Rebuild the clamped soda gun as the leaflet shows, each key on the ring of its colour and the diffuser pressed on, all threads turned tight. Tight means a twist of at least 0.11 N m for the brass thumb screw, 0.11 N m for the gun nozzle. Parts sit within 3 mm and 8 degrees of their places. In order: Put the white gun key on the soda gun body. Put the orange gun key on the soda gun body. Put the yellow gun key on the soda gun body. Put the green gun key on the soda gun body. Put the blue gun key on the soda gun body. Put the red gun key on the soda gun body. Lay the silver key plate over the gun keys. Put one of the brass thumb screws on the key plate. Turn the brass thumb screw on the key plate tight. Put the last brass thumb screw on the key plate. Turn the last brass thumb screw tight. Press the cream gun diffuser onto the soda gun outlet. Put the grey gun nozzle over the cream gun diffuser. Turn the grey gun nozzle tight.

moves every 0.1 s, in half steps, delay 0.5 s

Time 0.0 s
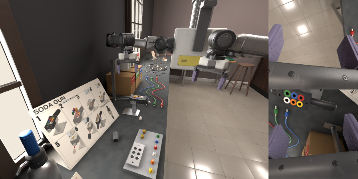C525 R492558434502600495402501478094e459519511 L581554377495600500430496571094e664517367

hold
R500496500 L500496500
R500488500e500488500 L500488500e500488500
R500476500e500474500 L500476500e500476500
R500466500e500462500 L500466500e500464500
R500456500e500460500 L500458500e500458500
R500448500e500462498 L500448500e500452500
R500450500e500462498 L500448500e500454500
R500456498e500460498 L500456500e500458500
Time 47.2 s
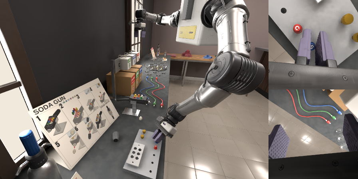C525 R513514560496600496443501582094e573474619 L530628368440574471456500590012e572528336

L488426526e494464482
L482428548500498500500e478478496
L474440570
L470446584500498500500
L470450584
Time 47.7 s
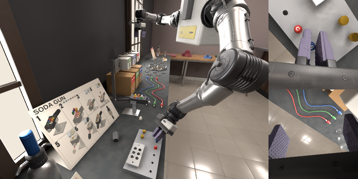C525 R513514560496600496443501582094e573474619 L530623368440574470456500590012e573526334

L468452584500498500500
L468452584
L468452584500498500500e442516548
L470454584e438514554
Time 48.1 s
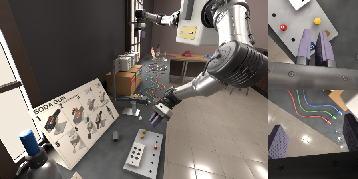C525 R513514560496600496443501582094e573474619 L525608380440574470455500589012e569521333

L468460588500498500500
L468468590500498500500
L466480592498498500500
L466492592500498502500
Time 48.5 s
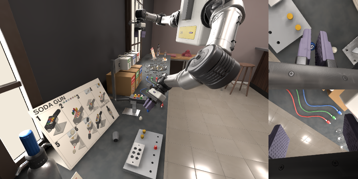C525 R513514560496600496443501582094e573474619 L519597399441575469453500589012e559525340

L470508578
L478522558500498500500
L488528534
L496528514
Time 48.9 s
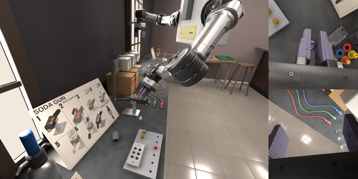C525 R513514560496600496443501582094e573475619 L512589418441574468452500588012e546529354

L500518500
L500506500
hold
hold
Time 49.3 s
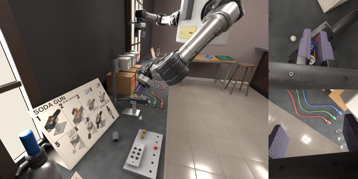C525 R513514560496600496443501582094e573475619 L506592434442574467451500587012e538535370

hold
L500504500
L500508500
L502510500
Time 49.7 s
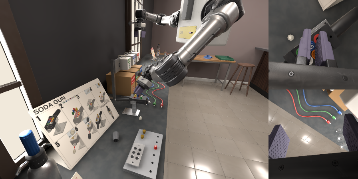C525 R513514560496600496443501582094e573474619 L506595435442574467451500587012e538537372

L502510500
L500510500
L500512500
L500512500500500500510
L500506500500500500507
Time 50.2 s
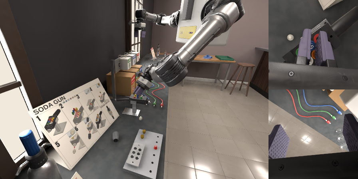C525 R513514560496600496443501582094e573474619 L506596435442574467451500587012e538537372

L500502500
hold
hold
hold
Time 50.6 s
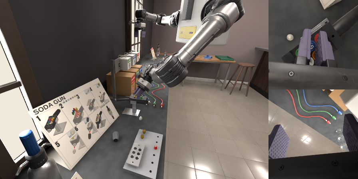C525 R513514560496600496443501582094e573474619 L506599435442574467451500587012e539538373

hold
hold
L500484500
L502470494500500500507
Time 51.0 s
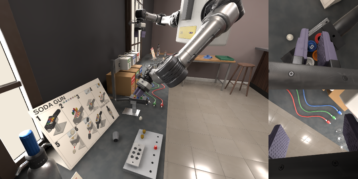C525 R513514560496600496443501582094e573474619 L506599435442574467451500587019e539538373

L508462468
L516464440500502500500e512466440
L522482418500502502500e526464424
L524502408500502502500
L528520406
L526528406498502500500
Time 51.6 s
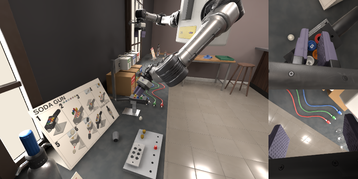C525 R513514560496600496443501582094e573474619 L506595434442574467451500587019e539537372

L524532408
L526534410500502502500
L526534410500502502500e552474448
L528534408e550472454
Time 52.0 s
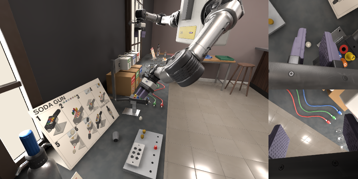C525 R513514560496600496443501582094e573474619 L511592415440574468452499588026e544530356

L524532408e550472458
L526534408500502500500e550474462
L526536410
L524538412498502502500
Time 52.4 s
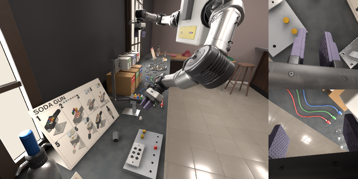C525 R513514560496600496443501582094e573474619 L517600395439573468453500588026e557525342

L522552426
L518562442
L510554466
L504536484
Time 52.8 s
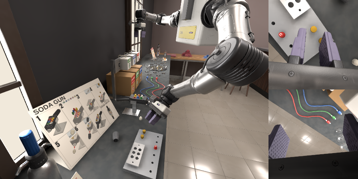C525 R513514560496600496443501582094e573474619 L522607375439573469454500589026e568519332

L500518496500500500500
hold
L500500500
hold
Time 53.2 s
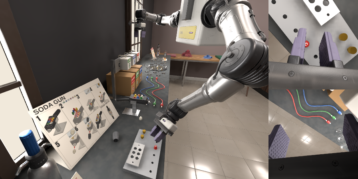C525 R513514560496600496443501582094e573474619 L526619360438572469455500589026e575519330

L500502500
L500512500
L500522502
L500526502
L500524500e490514512
L502514500e492508508
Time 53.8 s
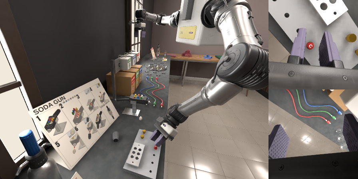C525 R513514560496600496443501582094e573474619 L527622358438572469455500589026e575522331

L500504500e496502502
hold
L500500498500500500482
L500500500
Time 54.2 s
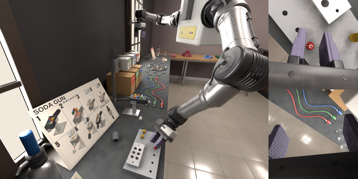C525 R513514560496600496443501582094e573474619 L527626359438572469455500589026e574524333

hold
hold
hold
hold
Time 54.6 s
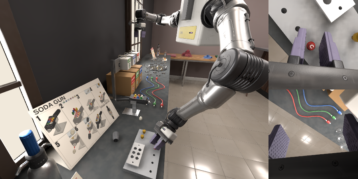C525 R513514560496600496443501582094e573474619 L527628359438572469455500589026e573525334

hold
hold
L500482500
L498462502
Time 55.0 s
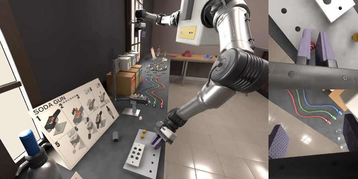C525 R513514560496600496443501582094e573474619 L527628359438572469455500589012e573525334

L494438516
L486422538
L478428566
L470444586e460502516
L466452598500498502500e446514530
L466454596
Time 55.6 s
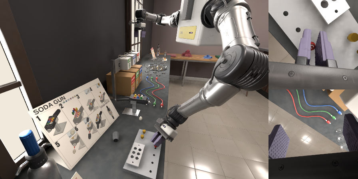C525 R513514560496600496443501582094e573474619 L527623359438572469455500589012e574523332

L468456596500498500500
L466456596
L466454596500498500500
L468454594e436518556
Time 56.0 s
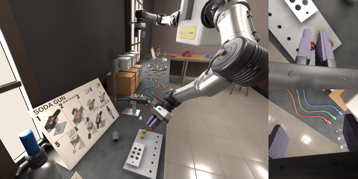C525 R513514560496600496443501582094e573475619 L521608375438572469455500589012e570519331

L468460596500498500500e434518564
L466466598e438522574
L466478602500498500500e444526582
L466488602e448528588
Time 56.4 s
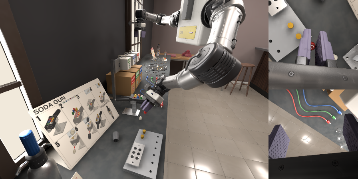C525 R513514560496600496443501582094e573474619 L514598396438572468454500589012e559523340

L470504590500498500500e460526584
L476516572
L484526544
L494532518
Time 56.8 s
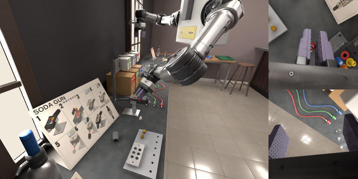C525 R513514560496600496443501582094e573475619 L507590417439572467452500588012e545528354

L500522502
hold
hold
hold
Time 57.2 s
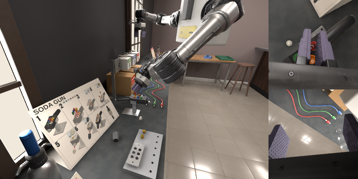C525 R513514560496600496443501582094e573474619 L501591436439572466451500587012e536534372

L498504498500498500500
L498508498
L498512500
L498512500
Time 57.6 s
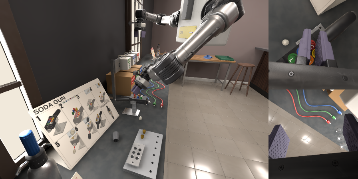C525 R513514560496600496443501582094e573474619 L501595436439572466451500587012e536536375

L500510500
L500510500
L500510500502500500510
L500506500502500500507
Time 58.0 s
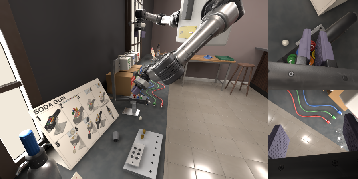C525 R513514560496600496443501582094e573474619 L501596436440572465451500587012e536536375

hold
hold
hold
hold
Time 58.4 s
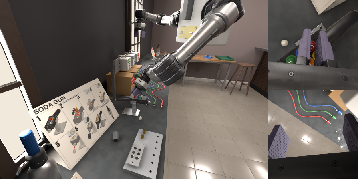C525 R513514560496600496443501582094e573474619 L500599436440572466451500587012e537537376

hold
hold
L500482500
L500466492500496500540
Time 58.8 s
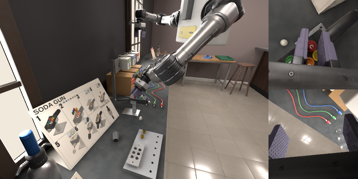C525 R513514560496600496443501582094e573474619 L500599436440572466451499587019e537537376

L500462464500486500540
L502468432500474500540
L506486404500468498540
L506506392500468498540
L506520390500472500540
L504526392502478500535e538482438
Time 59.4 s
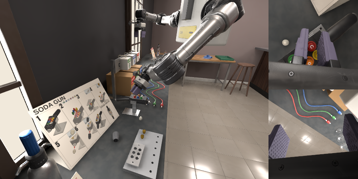C525 R513514560496600496443501582094e573474619 L500594435440572465448499586019e537536374

L504528392502480500500e538480442
L504530394500480500500e540482448
L506532394500482498500
L506532394500482498500
